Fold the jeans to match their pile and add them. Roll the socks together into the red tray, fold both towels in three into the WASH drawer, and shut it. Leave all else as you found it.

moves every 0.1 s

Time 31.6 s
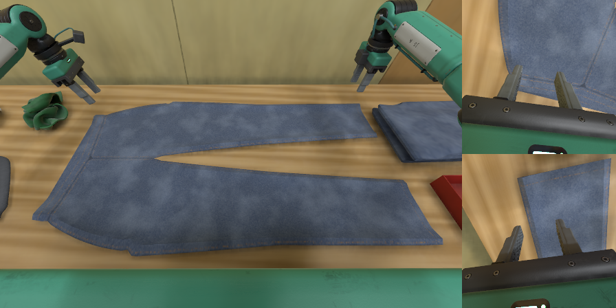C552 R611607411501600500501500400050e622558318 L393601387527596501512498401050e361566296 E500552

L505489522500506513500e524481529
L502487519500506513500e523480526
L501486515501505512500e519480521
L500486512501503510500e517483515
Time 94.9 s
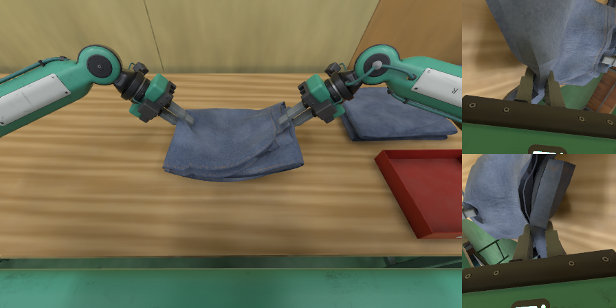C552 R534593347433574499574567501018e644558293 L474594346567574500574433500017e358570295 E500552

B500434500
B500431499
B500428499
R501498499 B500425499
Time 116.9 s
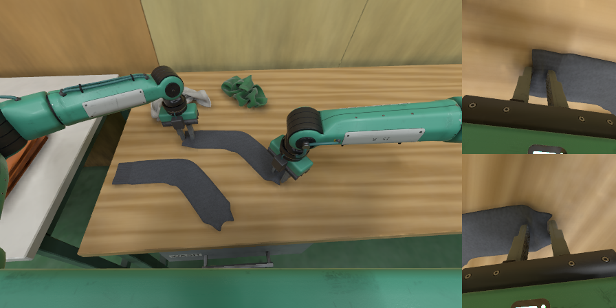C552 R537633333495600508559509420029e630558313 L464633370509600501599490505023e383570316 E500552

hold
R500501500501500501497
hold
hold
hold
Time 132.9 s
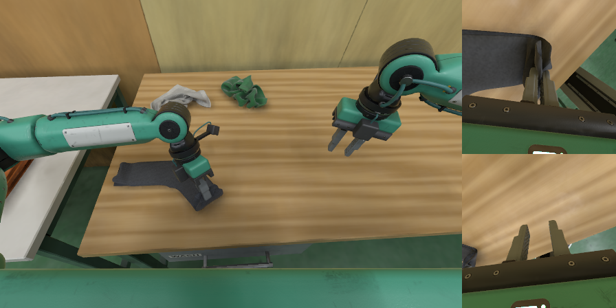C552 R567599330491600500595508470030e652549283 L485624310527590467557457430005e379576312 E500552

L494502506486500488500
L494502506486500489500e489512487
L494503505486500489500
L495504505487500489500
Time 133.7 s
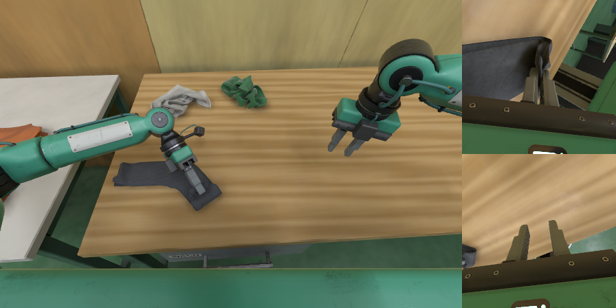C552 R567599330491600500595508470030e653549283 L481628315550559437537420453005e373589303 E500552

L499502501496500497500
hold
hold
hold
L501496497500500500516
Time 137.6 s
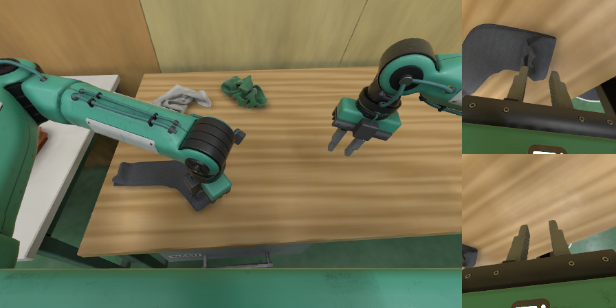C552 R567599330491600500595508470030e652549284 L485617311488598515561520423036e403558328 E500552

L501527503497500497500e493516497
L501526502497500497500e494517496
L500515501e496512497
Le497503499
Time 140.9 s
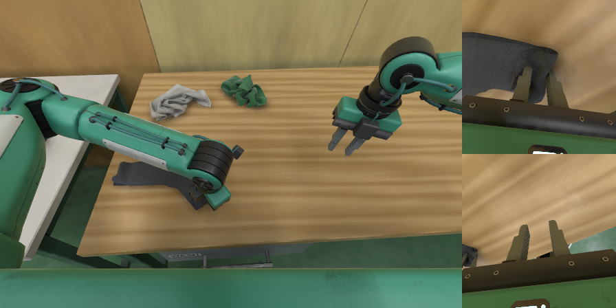C552 R567599330491600500595508470030e652549284 L485631314487598517561521423023e403566328 E500552

L498502501503500503490
L497502502506500505490
L497502502508500506492
L497502502507500506493
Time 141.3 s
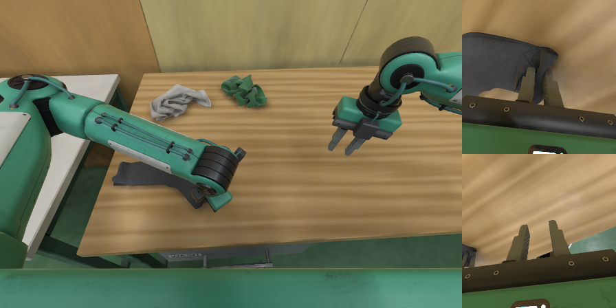C552 R567599330491600500595508470030e652549284 L484631314483596523559529425014e408565330 E500552

L497501501504500504495
hold
hold
hold
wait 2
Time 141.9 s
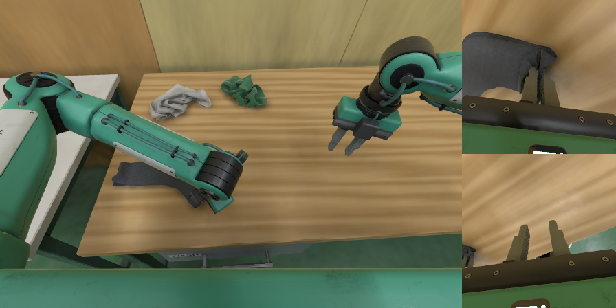C552 R567599330491600500595508470030e652549284 L484631315478593528558536427007e410564331 E500552

L498498500497500497500
L498494501493500494500
L497490502489499491500
L496487502486499489500
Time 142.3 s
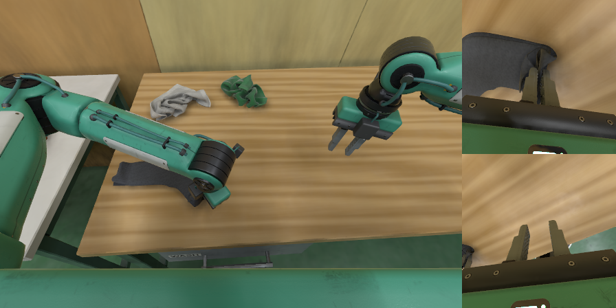C552 R567599330491600500595508470030e652549284 L483630315483596522560528425006e403564328 E500552

L496487503485499488500
L495488503485498488500
L494488504486497488500
L494489505487497488500
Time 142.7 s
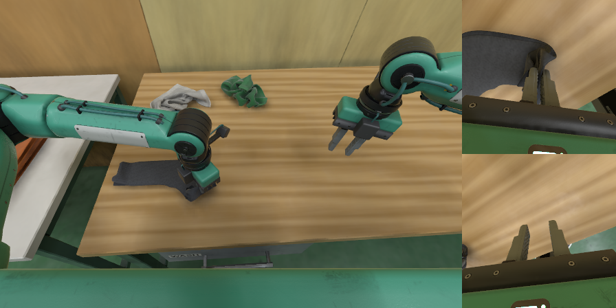C552 R567599330491600500595508470030e652549283 L482624317501600498564498424006e388565321 E500552

L493490506486497488500
L493491507486497488500e475505482
L493494507487497487500
L493496506487496487500
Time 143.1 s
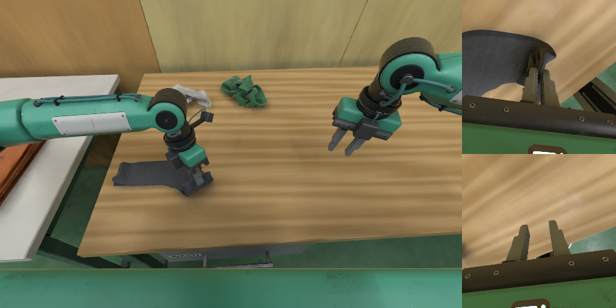C552 R567599330491600500595508470030e653549283 L479621320517597481565474428006e377568312 E500552

L493500505487496487500
L493502506487497487500
L493504506487497487500
L494504505487497487500
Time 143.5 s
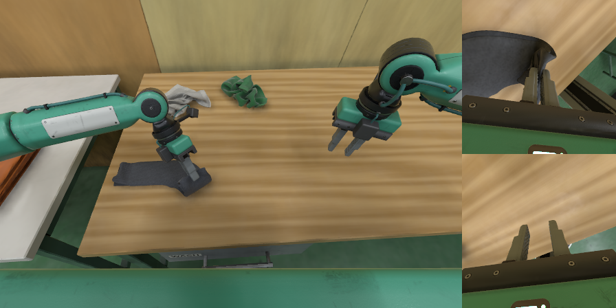C552 R567599330491600500595508470030e653549283 L476621323539584463560446441006e370574305 E500552

L494505505487497487500
L494506505488497487500
L494508505489497488500
L495508504490498489500
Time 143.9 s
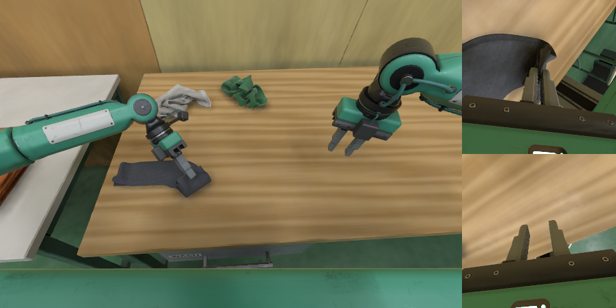C552 R567599330491600500595508470030e653549283 L474624326555568451550427454006e367581299 E500552

L496508503492498491500
L497506502494498494500
L498503500497499497500
hold
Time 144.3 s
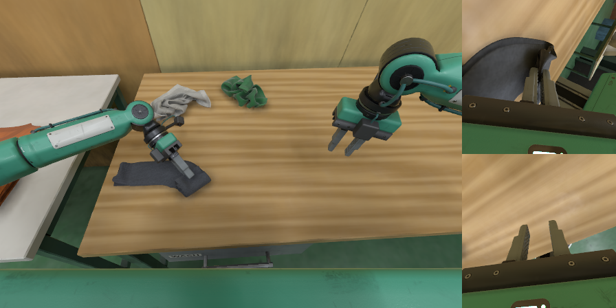C552 R567599330491600500595508470030e653549283 L473627327562558447544418462006e367586297 E500552

L500499499
hold
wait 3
L501499499
hold
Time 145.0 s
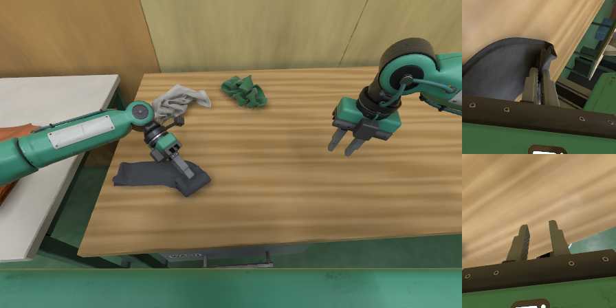C552 R567599330491600500595508470030e653549283 L473627327562558447544418462006e367586297 E500552

hold
hold
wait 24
L501496497500500500517
L503494496
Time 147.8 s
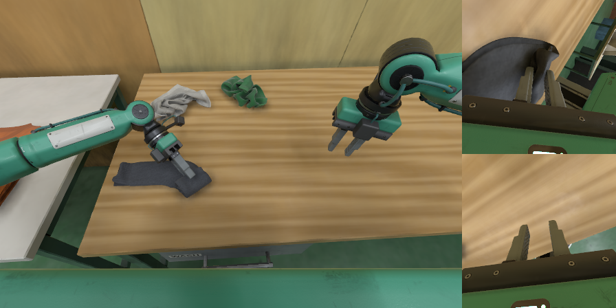C552 R567599330491600500595508470030e653549283 L473626326562558447544418462018e367586297 E500552

L502495497
hold
L500499499
Le501497502
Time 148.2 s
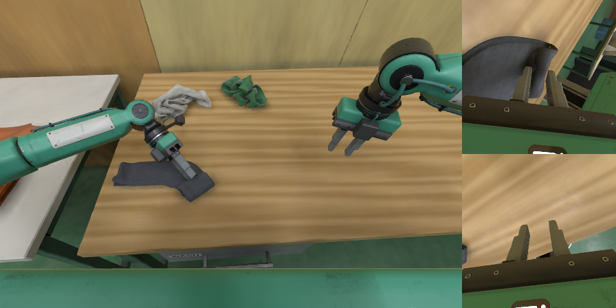C552 R567599330491600500595508470030e653549283 L474625326562558447544418462023e367586297 E500552

hold
hold
hold
L490495508501500501500
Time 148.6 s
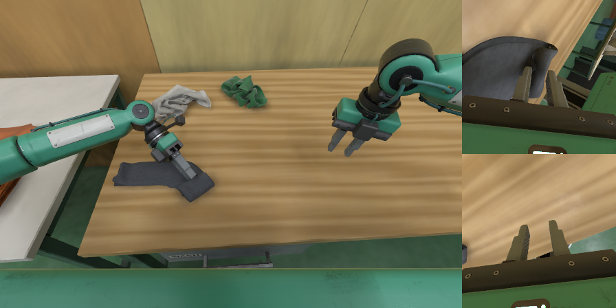C552 R567599330491600500595508470030e653549283 L473626326562558447544418462023e367585298 E500552

L482490515503500503500
L483485514507500507500
L490482507510500512500
L496481502512500514500
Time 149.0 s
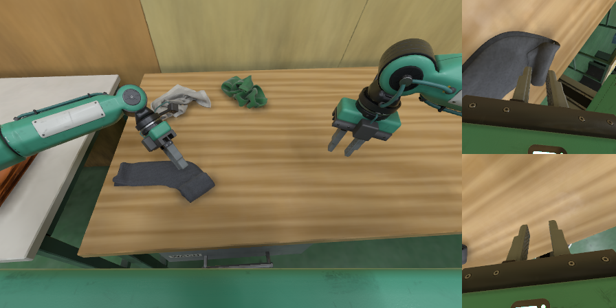C552 R567599330491600500595508470030e653549283 L468619331554570454553429454023e365579298 E500552

L499481500513500514500
L501485499512500514500
L501489499512500515500
L501494498512500515500
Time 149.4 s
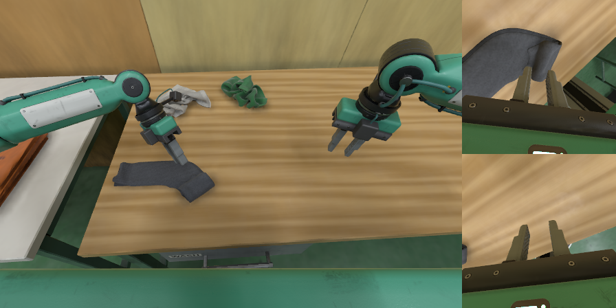C552 R567599330491600500595508470030e653549283 L468614331537587468566451443023e366570302 E500552

L502496497512499514500e510481513
L503497496512499514500
L504497495512498514500
L505498494512498515500
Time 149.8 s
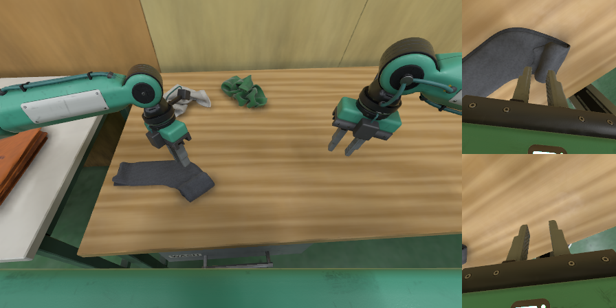C552 R567599330491600500595508470030e653549283 L469613330518597485575477439023e370563307 E500552

L506498493512499515500
L507498491511499515500
L508498491511498514500
L508498491511498513500
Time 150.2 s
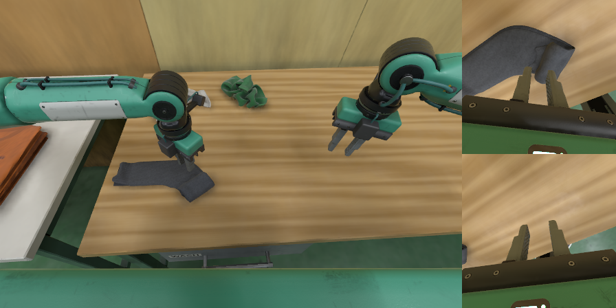C552 R567599330491600500595508470030e652549283 L472613327497600502579503439023e380557315 E500552

L507498491510499512500
L506498492508499510500
L505498494506500507500
L503499496504500503500
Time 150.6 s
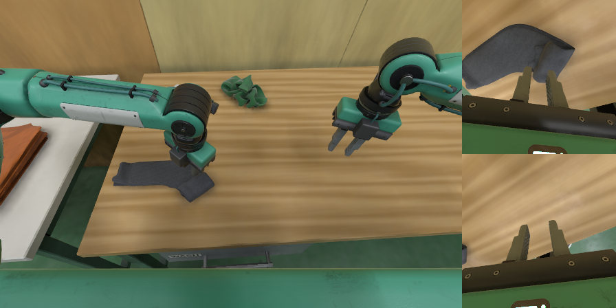C552 R567599330491600500595508470030e652549283 L475612324484598512578520441023e390553322 E500552

L500500498501500501500
hold
hold
L502503495500502500513
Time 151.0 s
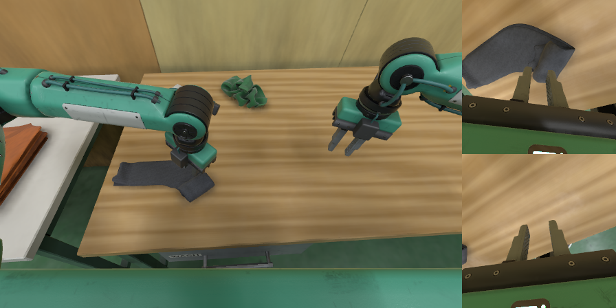C552 R567599330491600500595508470030e652549283 L475612324484598513578521441023e391553323 E500552

L504507492500504500500
L506512489499506499500
L506515488499508499500
L506517489500509499500
